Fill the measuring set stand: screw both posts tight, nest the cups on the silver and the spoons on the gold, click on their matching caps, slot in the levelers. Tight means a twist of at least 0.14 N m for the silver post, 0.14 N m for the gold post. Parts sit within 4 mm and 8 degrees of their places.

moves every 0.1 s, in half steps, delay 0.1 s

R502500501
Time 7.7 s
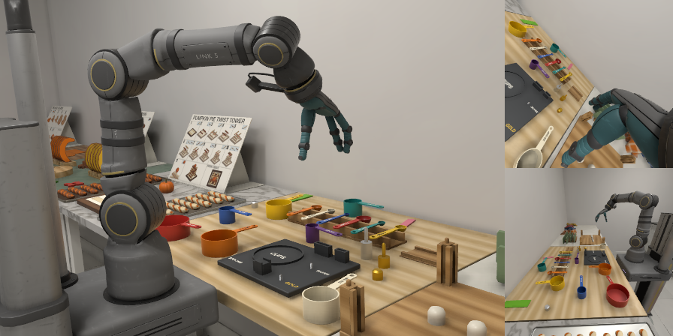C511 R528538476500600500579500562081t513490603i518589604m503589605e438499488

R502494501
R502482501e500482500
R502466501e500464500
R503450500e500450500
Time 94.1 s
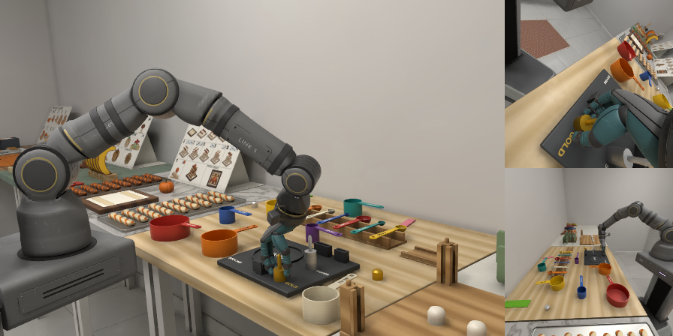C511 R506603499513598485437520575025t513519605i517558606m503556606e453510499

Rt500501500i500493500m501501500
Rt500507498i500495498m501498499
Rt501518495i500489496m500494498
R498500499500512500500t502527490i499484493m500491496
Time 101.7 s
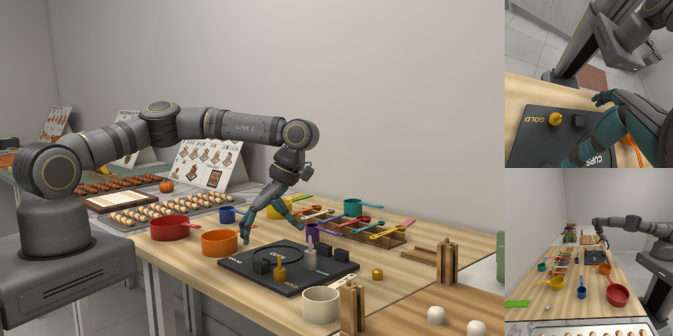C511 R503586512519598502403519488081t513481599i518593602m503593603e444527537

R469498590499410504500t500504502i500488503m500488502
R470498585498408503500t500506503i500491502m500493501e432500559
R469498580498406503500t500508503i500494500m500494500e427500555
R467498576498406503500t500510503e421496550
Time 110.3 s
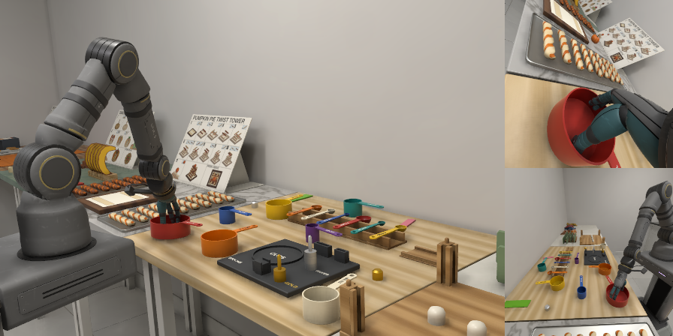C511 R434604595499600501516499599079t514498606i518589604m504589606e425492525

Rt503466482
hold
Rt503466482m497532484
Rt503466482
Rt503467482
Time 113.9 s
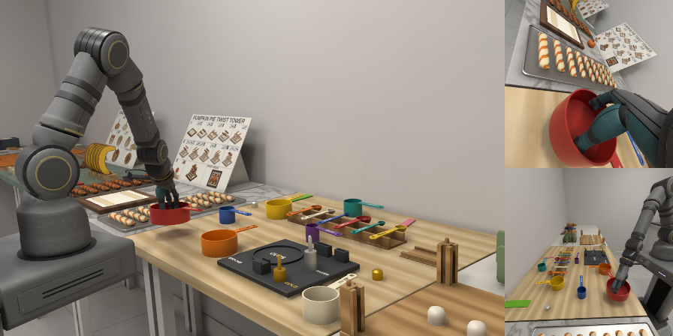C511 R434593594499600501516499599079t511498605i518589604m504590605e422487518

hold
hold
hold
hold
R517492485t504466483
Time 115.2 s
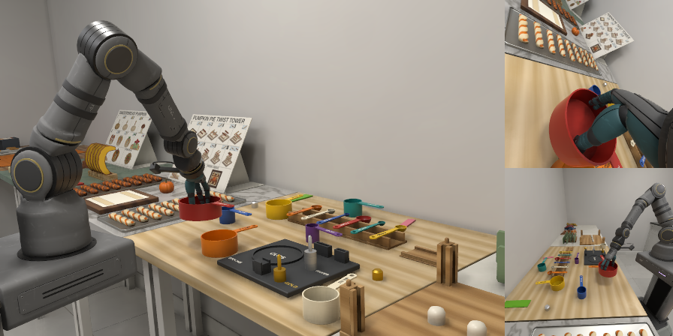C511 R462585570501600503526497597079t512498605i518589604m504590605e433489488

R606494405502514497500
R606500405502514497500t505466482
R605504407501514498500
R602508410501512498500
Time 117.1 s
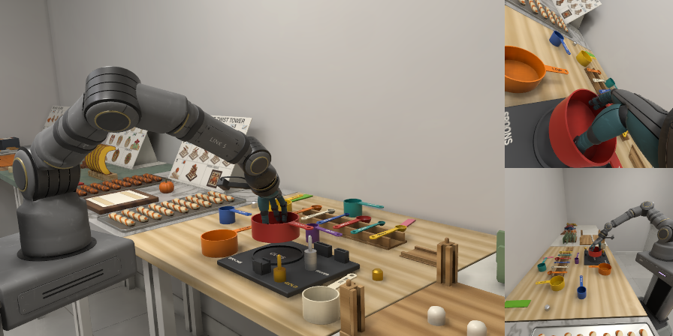C511 R505589534503600505540494591079t511498605i518589604m503590605e441509461

R497498500500502500500
hold
hold
hold
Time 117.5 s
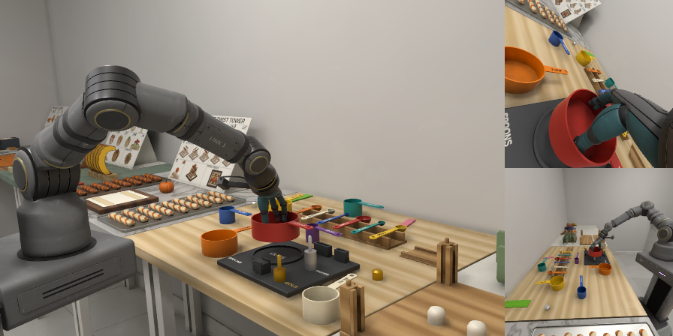C511 R505589534503600505541494591079t511498605i518589604m503590605e441509461

Rm498529485
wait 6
R498504499501498498500
R500510497502498497500
R500514497
R498514499
hold
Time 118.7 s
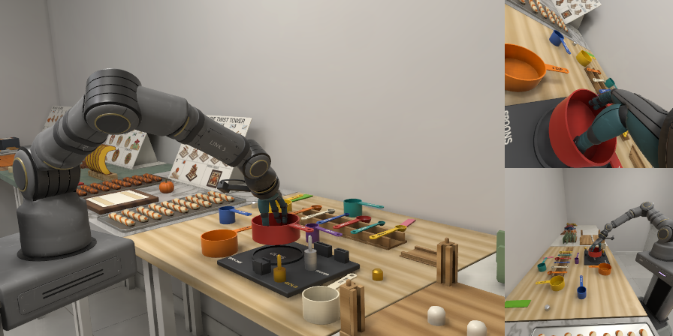C511 R505591534504600506540492591079t511498605i518589604m503590605e442511460

R499504502
R499504502
R497506500m498528485
R497508500
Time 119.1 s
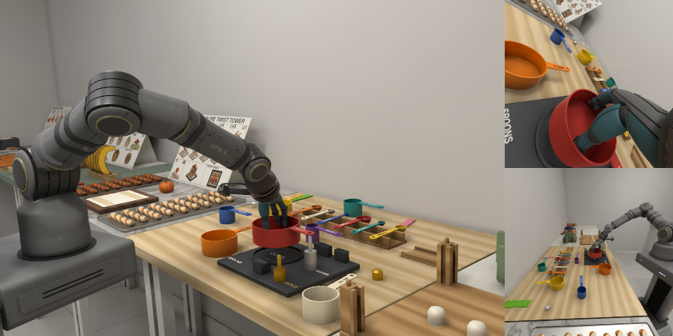C511 R505592534504600506540492591079t511498605i518589604m503590605e442511460

R497510500
hold
Rm498530485
hold
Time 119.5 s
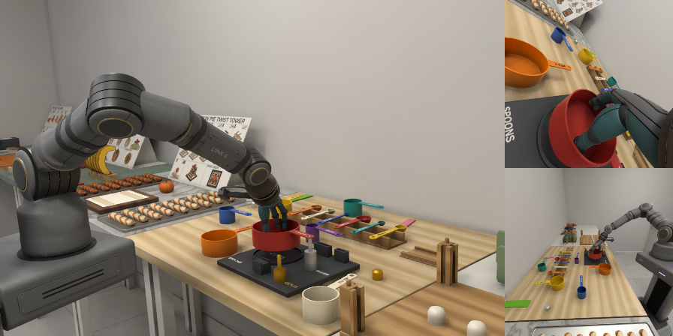C511 R505594534504600506540492591079t511498605i518589604m503590605e443512460

Rt503467483
hold
R498500499
R498506499
R499512502m498530485
R499518502
R499520502t504466483
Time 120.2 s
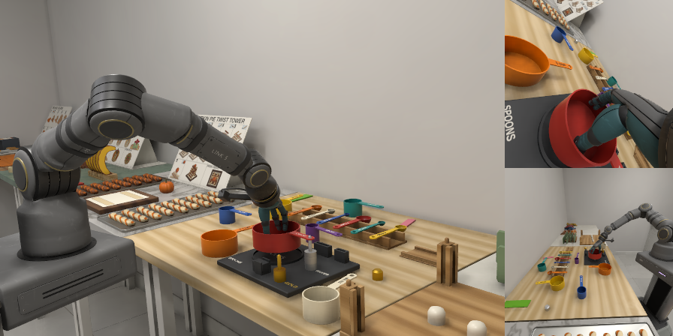C511 R505595534504600507540492591079t511498605i518589604m503590605e443513461

R497520500m499530485
R497518500498500499500
R498514499t505466483
R498508499
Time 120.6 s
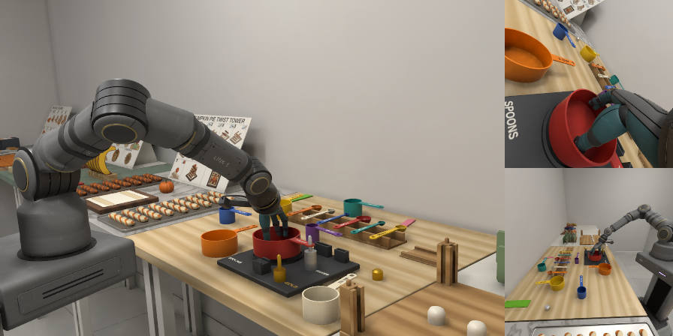C511 R505599534505600506540493591079t511498605i518589604m504590605e445515461

R497506500
R499506502m497530484
hold
hold
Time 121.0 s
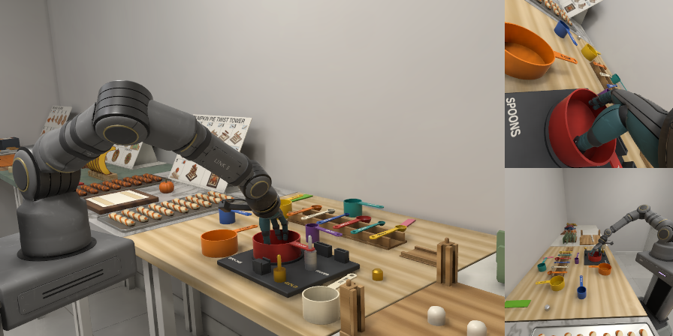C511 R505601534505600506540493591079t512498605i518589604m504590605e445515461

R497500500t505466482
Rt502492497i500495501m499504498
Rt501498499m500492500
R497492500t500499499i500495501m500491500
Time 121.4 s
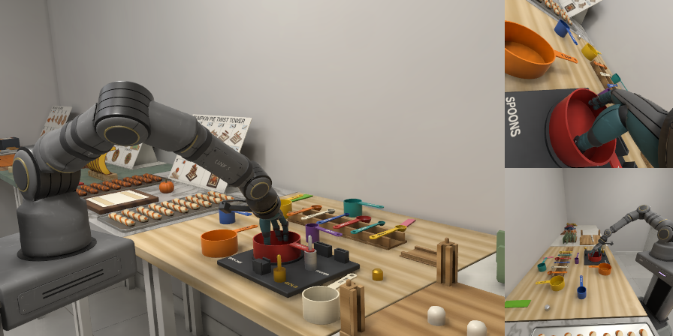C511 R505601534505600506540493591076t512498605i518585605m503589605e445515461

R497480500i500499499m500494500
R497462500t500501499m500496500
R498446499i500503498
R498438499
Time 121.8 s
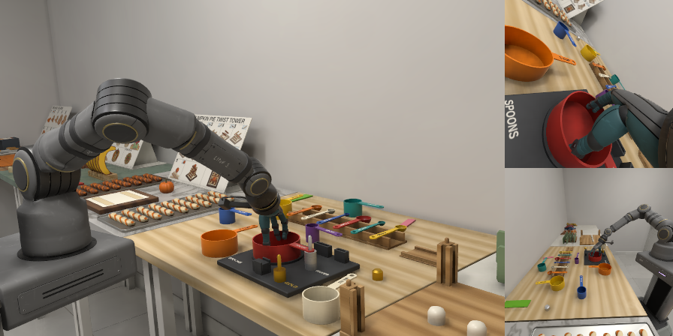C511 R505597534505600506540493591069t513499605i518579607m504581605e443512461

R499436502
R499450502t500503500i500506498m500498500
R497472500t500510501i500502500m500496501
R497490500t500499500i500503498m500500501
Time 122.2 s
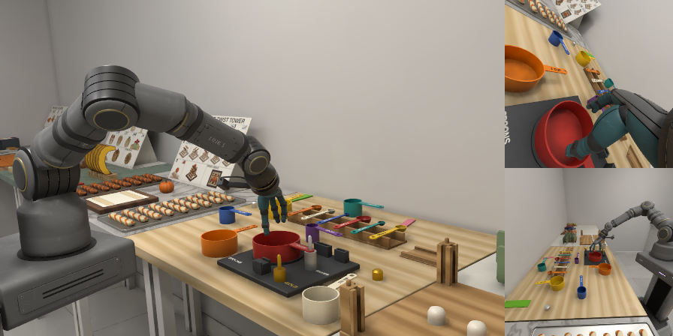C511 R505587534505600506540493591067t513500604i517580607m504580605e440508461

Rt500497500m500501500
Ri500500499
Ri500499500
R487498507500492500500t500493500i500504500m500506500
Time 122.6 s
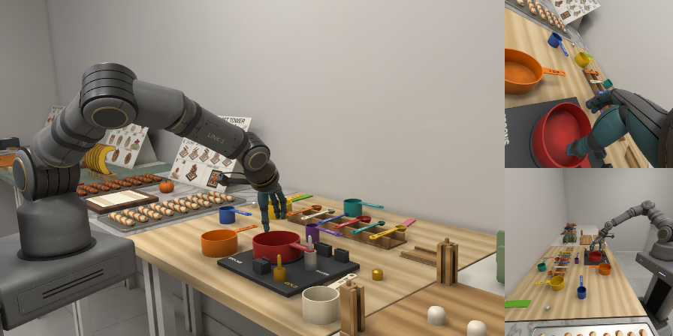C511 R505586534505600506540493591068t513500605i517581605m504580605e440508461

R466500522499478502500t500488498i500510498m500512499
R441502540499458502500t500485494i500514494m500516496
R423506554498436503500t500487494i500511494m500513495
R411510563496418502500t500492496i500507496
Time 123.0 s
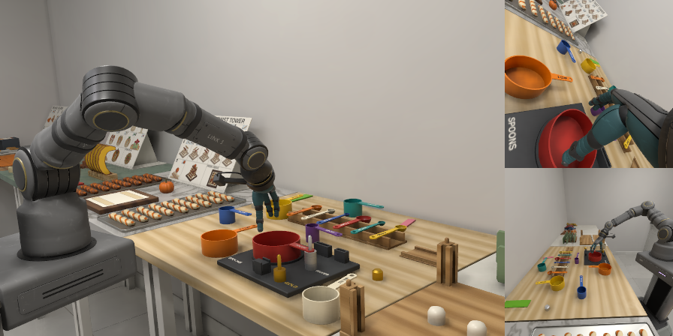C511 R498586539503600506524494597081t513487602i517592603m503593603e442511460

R407516565496406502500i500506496
R407522565496408502500
R414526560496418502500e547546544
R425524551497436500500e538536542
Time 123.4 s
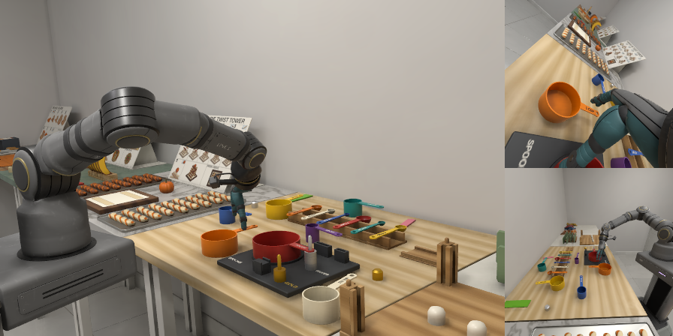C511 R481590550499600504468496595081t513481599i517595601m503598600e450520466

R441520540497456500500e527526536
R462514526499474502500
R480508513499488502500
R492502504500496500500
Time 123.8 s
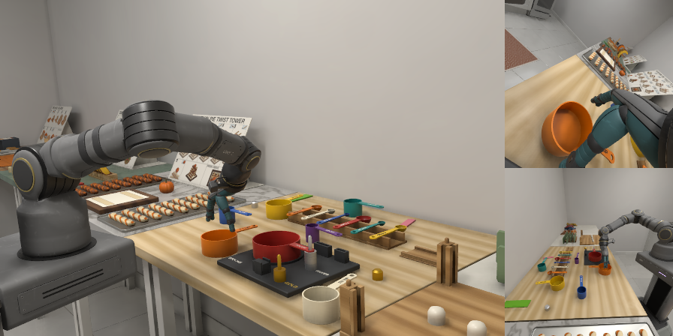C511 R472594557498600502444498583081t513481599i517596601m503598600e454524471

hold
R497498500
hold
R497504500
R496516502
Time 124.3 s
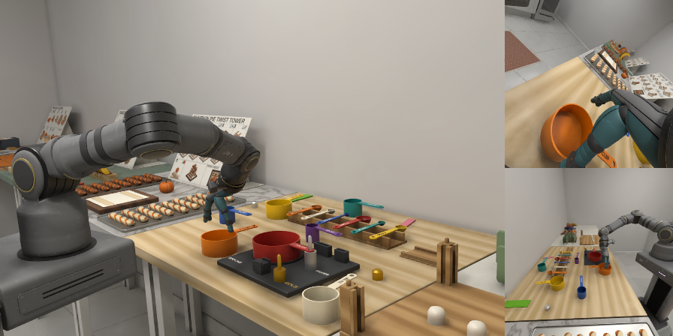C511 R471594557498600502443498582081t513481599i517596601m503598600e454524471

R496528502
R498532503
R497528500
R497520500
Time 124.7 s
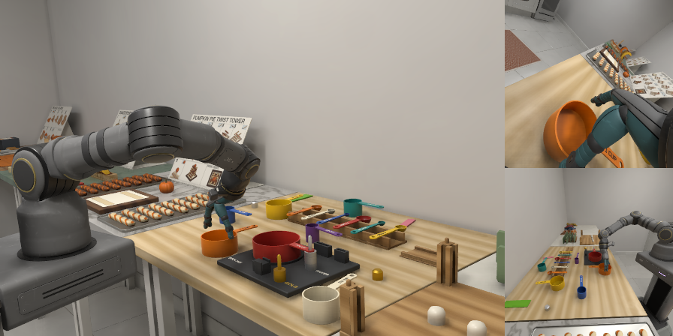C511 R471599558498600502443498582081t513481599i517596601m503598600e455526472

R497512500
hold
hold
R498500499
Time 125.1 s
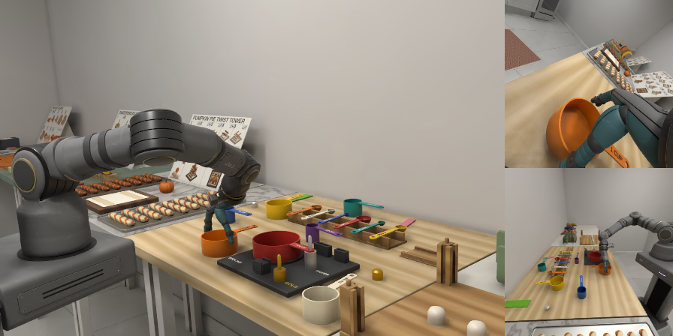C511 R471601558498600502443498582081t513481599i517596601m503598600e455527472

Rt500506503i501489504m500495503
hold
Rm500495503
Rt500502501i500502500m500495503
Rm500495502
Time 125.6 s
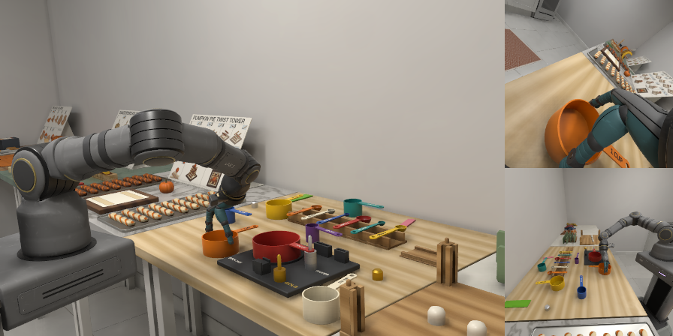C511 R471601557498600502443498582081t512483600i518586605m504593603e455527472

Rm500495501
Rt500502500m500495500
Rm500494500
Rm500494500
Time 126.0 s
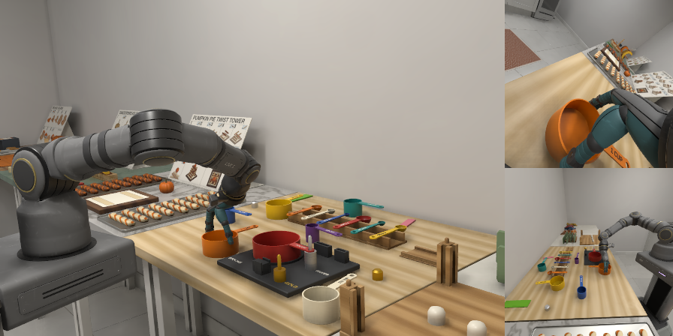C511 R471601557498600502443498582081t513484601i518588605m504587605e455527472

Rm500494500
Rt500503502i500498501m500499501
Rt500509503i500494502m500498501
R497494500t500515504i500492502m500497500
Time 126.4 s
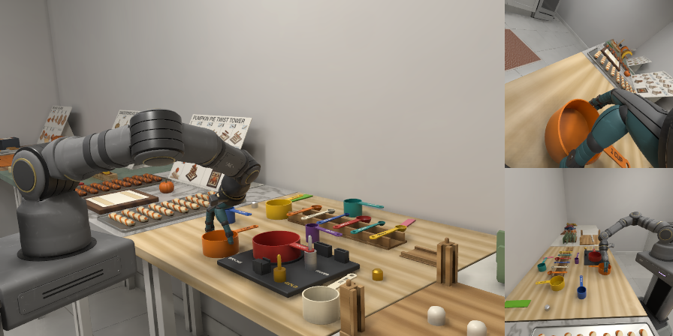C511 R471601557498600502443498582081t512484601i518587605m504584605e455527472

R497486500t500515503i499491502m500495500
R497474500t500512502m500493500
R497462500t500509502i499489503m500491501
R499454502t499509502
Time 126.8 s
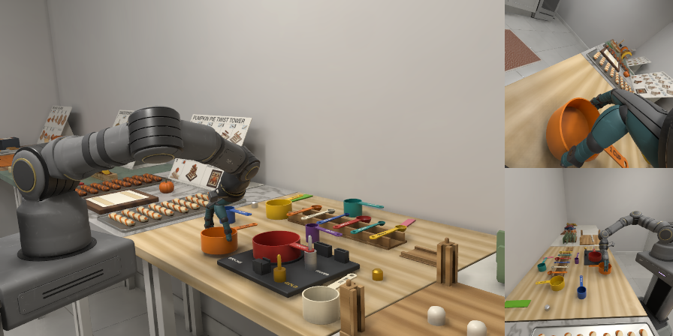C511 R471597557498600502443498582081t513489602i518588605m503586605e454525471

R499450502
R497458500
R497476500m501494500
hold
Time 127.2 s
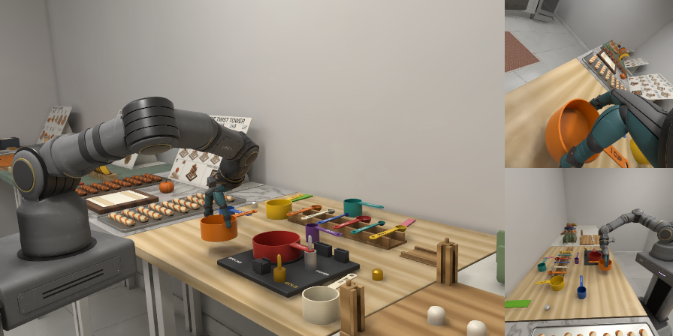C511 R471590558499600502443498582081t513487602i518586605m503584606e453521471

hold
hold
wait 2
R512484491498512499500t498511502
R527470481498526499500
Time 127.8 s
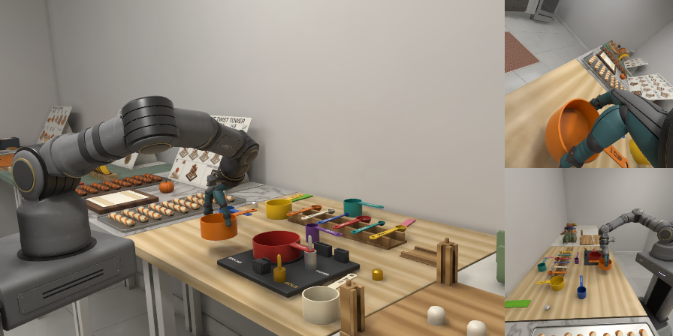C511 R472589557499600502445498583081t513487602i518587605m504585605e453521471

R543458470501546498500
R551454466501558498500
R554458463501568498500
R553466465500572500500e457452474
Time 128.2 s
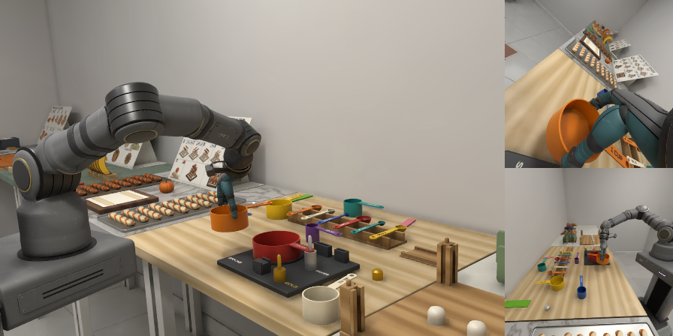C511 R481582551500600502475498597081t512487602i518587605m504585605e446513465

R551476466500574500500
R550482468500574500500
R550490468501574498500
R548496467501574498500
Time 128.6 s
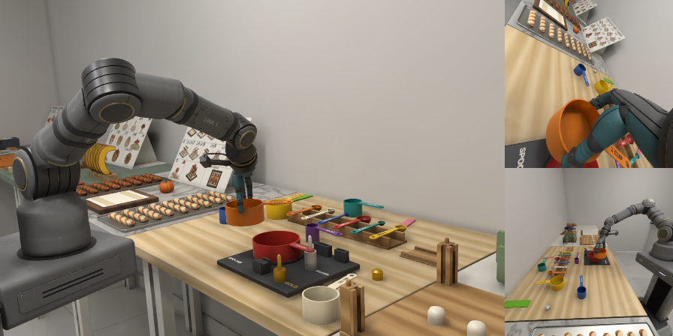C511 R491578545500600502523498597081t512487602i518587605m504585605e438503464

R551504466500574497500
R553510465498572499500
R553518468498566499500
R550520468500560497500
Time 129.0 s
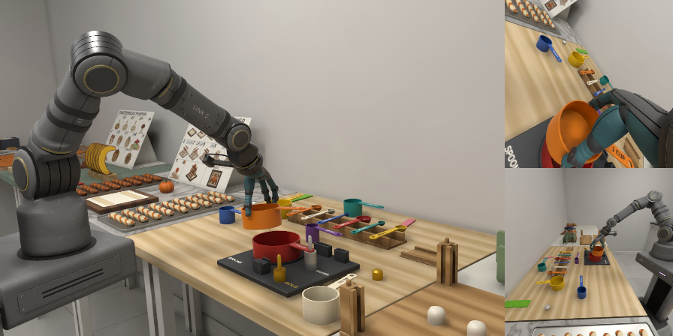C511 R501580539501600501563498577081t512488602i518586605m504585605e434493474

R544520473500546497500
R532516479500532497500
R517510488
R506504495t500509502m500492500
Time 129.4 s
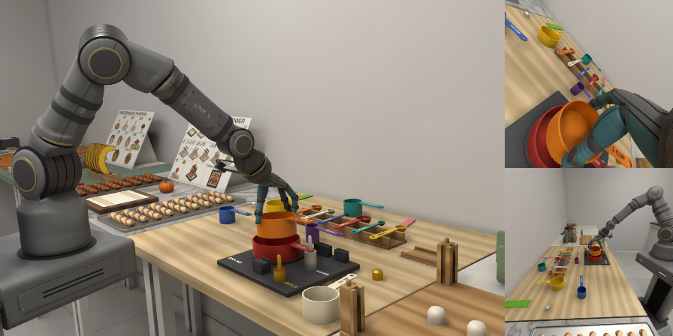C511 R508584535502600502580497561081t512488602i518586605m504585605e434490483

hold
hold
R497498500
R496498499502500501500
R493502499510500503500
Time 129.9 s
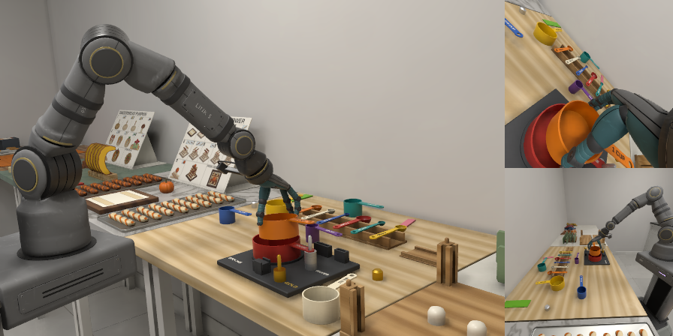C511 R508584535503600501580497560081t512487602i518585605m503585605e434490483

R491504498519500505500
R493506499518500503500
R496506499
R496508502
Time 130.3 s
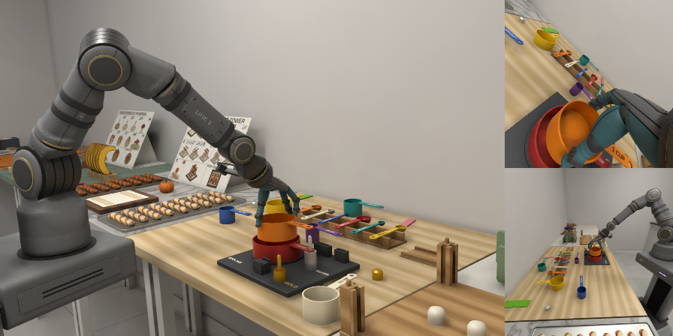C511 R507585535500599510580494560081t512487602i518586605m503585605e436494476

R497510500
R500508500
R503506500500502500500
R501504498
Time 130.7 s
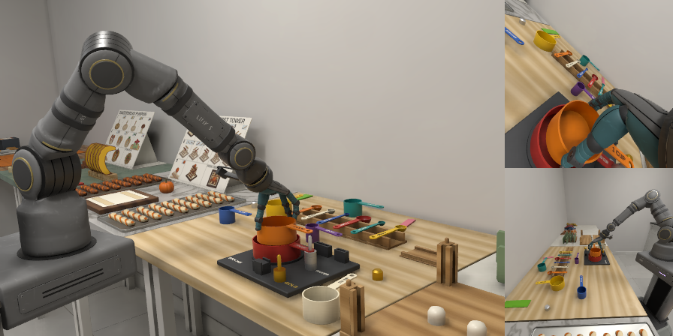C511 R507587535500599511580493560081t512487602i518586605m503585605e437494476

hold
R498500499
hold
Rt499508502m501492501
hold
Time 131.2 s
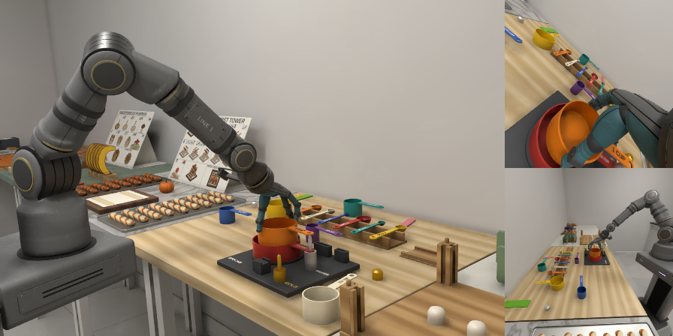C511 R508587534500599511580494559081t512487602i518586605m503585605e437495476

hold
R499502502
R499506502
R499508502
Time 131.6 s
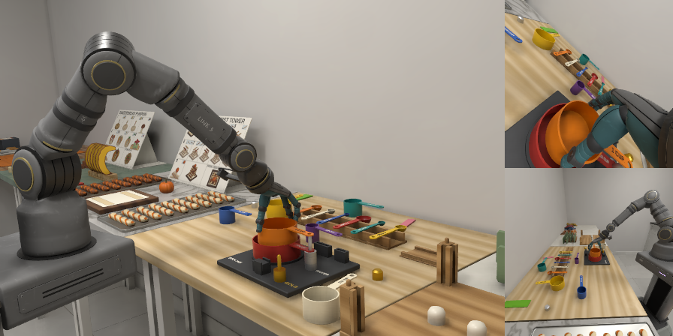C511 R508588535500599511580494559081t512487602i518585606m503584606e437495477

R497508500
R498506499
hold
hold
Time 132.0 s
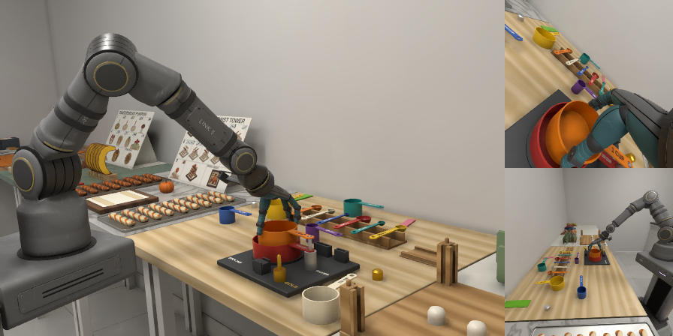C511 R508589535500599511580494559081t512487602i518585606m503584606e438495477

hold
R497504500
R499510502498500499500
R499516502
R499516502
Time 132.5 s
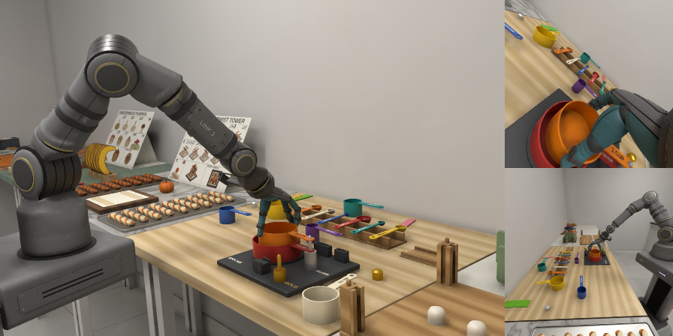C511 R508591535500599510580494559081t512487602i518585606m503584606e439496478

R497514500
R497508500t499506501i499494501m501494500
R497504500t500502500i500498500m500498500
Rt500499500i500501500m500501500
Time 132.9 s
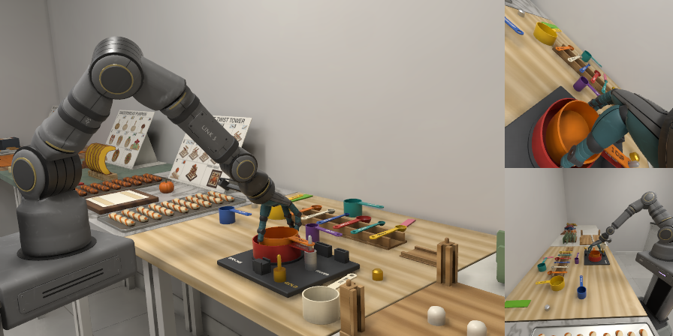C511 R508593535500599510580494559081t513487602i518585605m503585606e440497478

Rt500499499
Rt500499499i500503499m500502500
R497498500t500498499i500503499m500503500
Rt500499499i500506497m500507498
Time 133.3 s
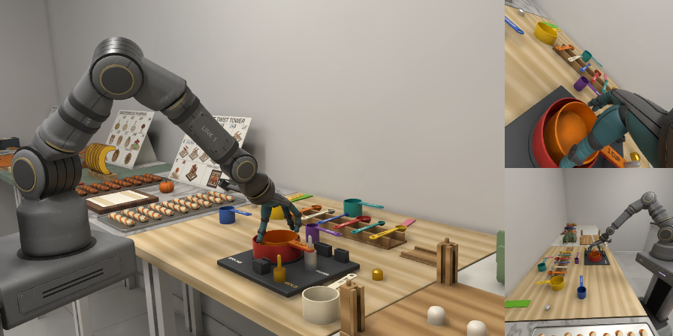C511 R508593535500599510580494559081t512484601i518586605m503586606e440497478

Rt500501500
Rt500502501
Ri500504498m500502499
Ri500504498
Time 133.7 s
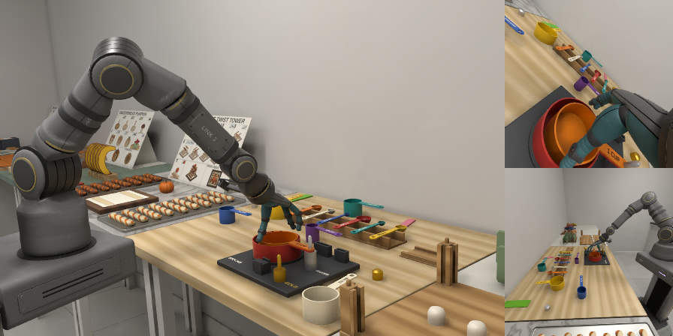C511 R508593535500599510580494559081t512485601i518589604m503593604e440497478

Ri500504498
Rt500501500i500504498
hold
hold
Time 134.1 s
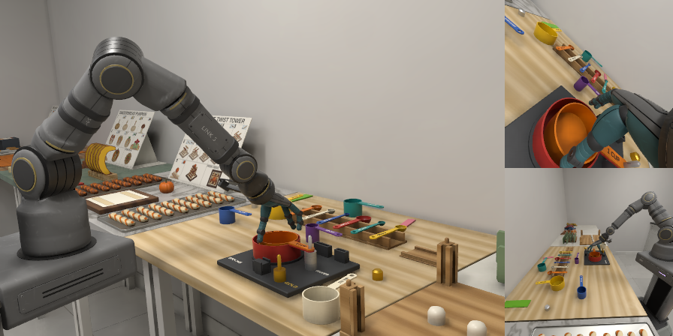C511 R508593535500599510580494559081t513486602i518589604m503593604e440497478

hold
Rt500499500
R497490500
R497480500t500499499i500505497m500501499
R497468500t500498499i500506497m500503499
R497460500m500502499
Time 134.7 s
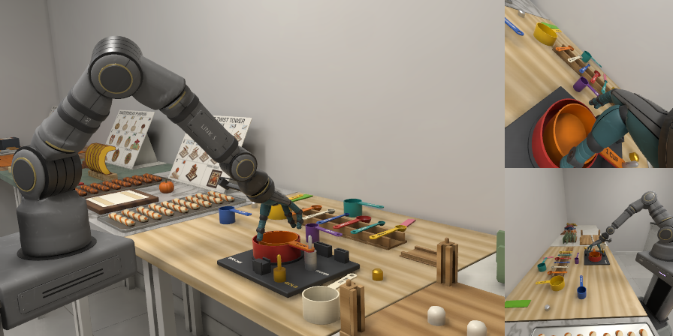C511 R508591535500599510580494559081t513485601i518590604m503594603e438495478

R498456499
R497458500t500499499
R497472500
Ri500503498
